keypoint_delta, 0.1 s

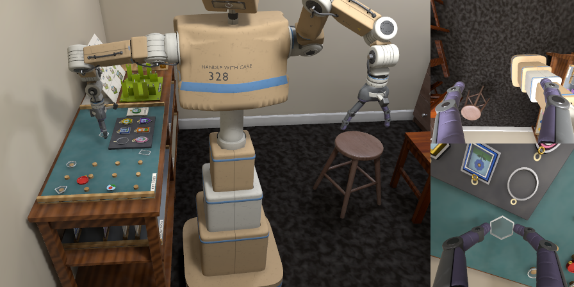R -536 1001 1505, 0 100 0, 44 0 -90, 37, tips 0 -28 146, 0 26 147. L 481 685 1063, 0 100 0, -99 0 -11, 126, tips 0 75 146, 0 -74 147. Base. Camera 1070, -1 58 82, 100 1 0

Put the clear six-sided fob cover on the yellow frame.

R524500561501501494501501504t500501500i500497500 L500500500500500500500500500 B500500500
